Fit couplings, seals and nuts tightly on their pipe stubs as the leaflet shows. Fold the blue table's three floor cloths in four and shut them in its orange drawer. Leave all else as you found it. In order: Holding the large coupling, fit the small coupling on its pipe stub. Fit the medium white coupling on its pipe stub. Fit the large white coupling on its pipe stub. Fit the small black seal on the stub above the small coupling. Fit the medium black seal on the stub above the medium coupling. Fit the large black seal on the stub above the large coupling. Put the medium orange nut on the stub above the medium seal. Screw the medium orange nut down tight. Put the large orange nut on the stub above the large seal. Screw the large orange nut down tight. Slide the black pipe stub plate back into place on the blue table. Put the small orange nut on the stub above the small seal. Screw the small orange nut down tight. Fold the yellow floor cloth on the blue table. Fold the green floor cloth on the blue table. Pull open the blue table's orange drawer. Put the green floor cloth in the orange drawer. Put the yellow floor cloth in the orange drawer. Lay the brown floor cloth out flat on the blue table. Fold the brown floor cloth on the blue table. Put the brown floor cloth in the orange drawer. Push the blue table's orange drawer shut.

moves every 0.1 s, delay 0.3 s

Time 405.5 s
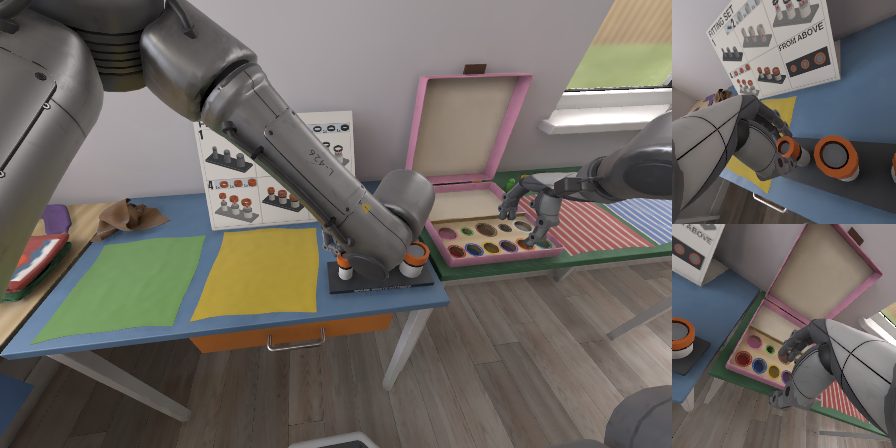C542 R590582341500600500503500600060t512513634i526589635m507589636r489544571e648524252 L505600338500600500568500427029t515472634i526428635m506426635r489457568e451497313 E492542

L500499500500511499500t505456480r500499497
L499500500500530499500t505456480
L499500499501545500500t506456480r500499498e463500502
L499500499501551500500t506456480m498522490
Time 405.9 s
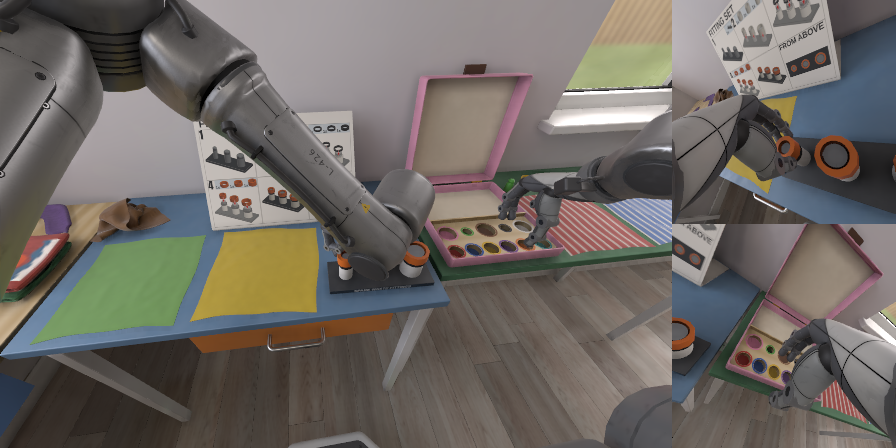C542 R590582341500600500503500600060t512513634i526589635m507589636r489544571e648524252 L505600338500600500568500427029t515472634i527428635m508426635r489456564e451497313 E492542

L499500498500551499500t506456480r500499499e448508502
L498500498500551499500t506456480r499498499
L498500498500551499500t506456480e446512497
L498500499500551499500t506456480
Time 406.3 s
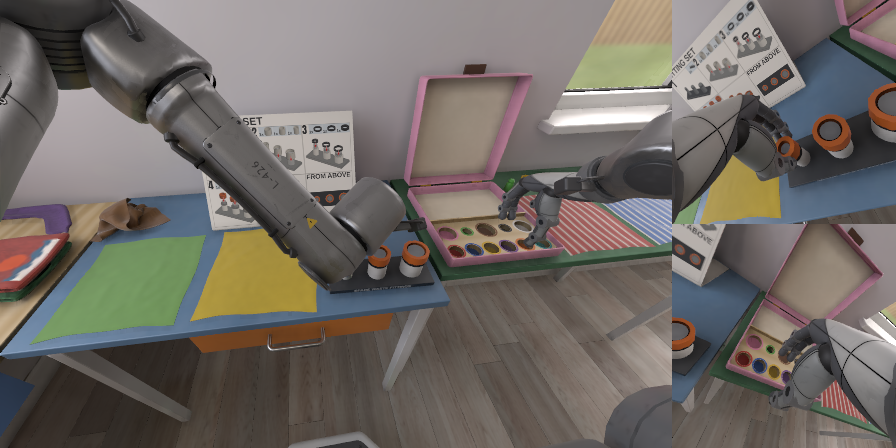C542 R590581341500600500503500600060t512513634i526589635m507589636r489544571e648524252 L505600339499600500520500402029t515473634i526428635m507427635r489455561e438497314 E492542

L498500499500551499500t505456480e462506492
L497500499500552499500t505456480
L497500499500541499500t505456480
L498500499500521499500t505456480
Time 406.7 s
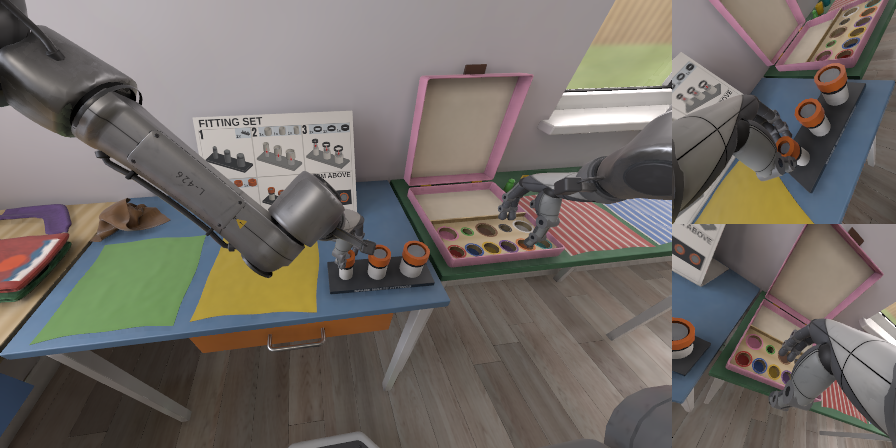C542 R590582341500600500503500600060t512513634i526589635m507589636r489544571e648524252 L505600338499600500450500414029t515473634i526428635m506427635r488453560e418501313 E492542

Lt505457481
Lt505456481
Lt505457481
L498500499500503500500t505457481
